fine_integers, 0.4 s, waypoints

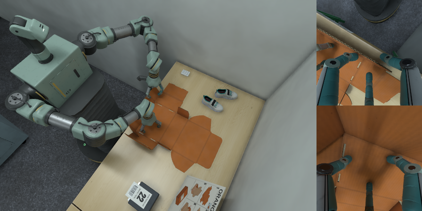R 487 109 17, 0 1 -100, 14 99 1, 92, tips 0 -54 147, 47 27 147, -47 27 147. L 395 294 61, 5 -24 -97, -85 50 -17, 59, tips 0 37 146, 33 -19 146, -32 -19 146. Base. Camera 803 -212 1111, -28 38 -88, 85 53 -4
48695,10932,1730,-2279,-31332,-146,9239,0,-5421,14695,4669,2732,14664,-4684,2741,14654,39472,29395,6124,14887,-26590,3568,5907,0,3728,14635,3282,-1884,14643,-3238,-1890,14642,0,0,0

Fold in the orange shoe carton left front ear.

48665,10921,940,-2265,-31295,-137,9578,0,-5378,14671,4744,3059,14729,-4812,3005,14756,41807,28502,5624,4966,-30938,3869,5911,0,3733,14632,3295,-1884,14636,-3301,-1876,14633,31,12,-3
